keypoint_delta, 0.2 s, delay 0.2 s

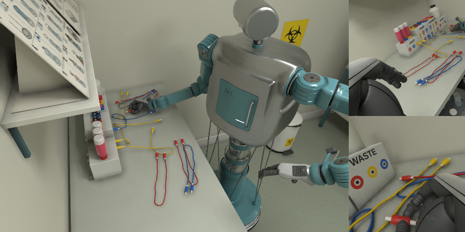R -279 974 1218, -77 49 -41, -47 0 88, 3, tips 19 32 107, 18 56 110, 6 45 63. L 362 727 539, -9 92 37, 98 15 -14, 96, tips 15 12 123, 21 -106 124, 4 -106 125. Base. Camera 978, 0 64 77, 100 0 0

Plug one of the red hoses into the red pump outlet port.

R501504500498500504502500496t500511494i503488492m500500501 L499500500
